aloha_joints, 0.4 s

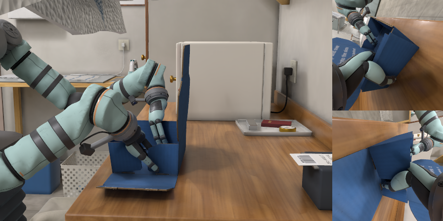R joints 34 15 -8 101 70 -91 -47, 560 -107 17, 59 -1 -80, 2 100 0, 0, tips 12 34 104, 18 44 104, 3 42 105. L joints 47 19 -12 86 87 -105 -32, 566 97 20, 31 2 -95, 2 100 3, 24, tips 13 -21 104, 18 -58 105, 3 -58 105. Torso joints 232. Base. Camera 645 -1000 298, -7 98 -17, 100 7 0
[0.825, 0.331, -0.218, 1.501, 1.519, -1.832, -0.565, 0.30, 0.013, -0.021, 0.104, 0.018, -0.058, 0.105, 0.003, -0.058, 0.105, 0.600, 0.265, -0.144, 1.759, 1.228, -1.592, -0.823, 0.00, 0.012, 0.034, 0.104, 0.018, 0.044, 0.104, 0.003, 0.042, 0.105, 0.232, 0.000, 0.000, 0.000]

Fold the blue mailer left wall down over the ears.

[0.822, 0.332, -0.222, 1.521, 1.503, -1.828, -0.564, 0.00, 0.017, -0.056, 0.088, 0.017, -0.035, 0.096, 0.003, -0.046, 0.100, 0.591, 0.263, -0.142, 1.754, 1.221, -1.574, -0.849, 0.00, 0.013, 0.063, 0.088, 0.016, 0.022, 0.091, 0.004, 0.030, 0.098, 0.232, 0.000, 0.000, 0.000]
